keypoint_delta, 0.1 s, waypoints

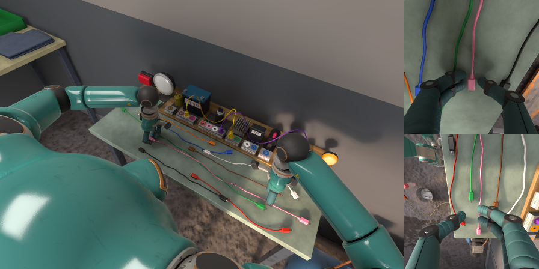R 245 623 277, 8 100 -5, 46 1 89, 20, tips 0 -19 145, 12 18 147, -12 18 146. L -178 712 559, -8 100 3, -35 0 -94, 20, tips 0 19 146, 12 -17 146, -12 -18 146. Base. Camera 729, 4 77 64, 100 -5 0

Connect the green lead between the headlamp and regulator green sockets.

R500500500498499497502500505t500500500i500500500m500500500 L500502500505500515493501483t500489496i500507498m500508498 B500500500
